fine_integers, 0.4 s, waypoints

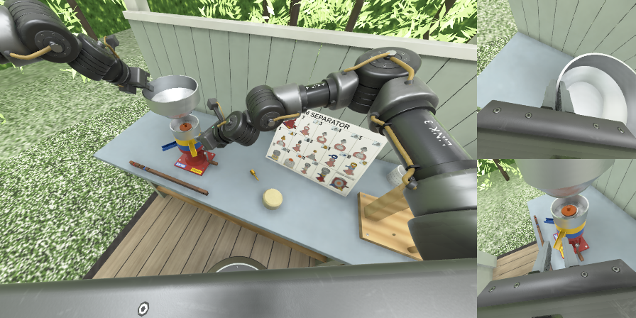R 543 111 1059, 50 65 -57, 79 -61 0, 22. L 707 300 1156, 70 -13 -71, -19 -98 -1, 6. Base. Camera 126 -4 1449, 62 -3 -78, -5 -100 0
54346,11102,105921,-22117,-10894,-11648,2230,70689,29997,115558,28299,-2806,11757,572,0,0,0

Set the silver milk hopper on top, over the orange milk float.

54317,11135,105908,-22122,-10898,-11649,2230,70450,29519,115384,28102,-2875,11662,7,0,0,0
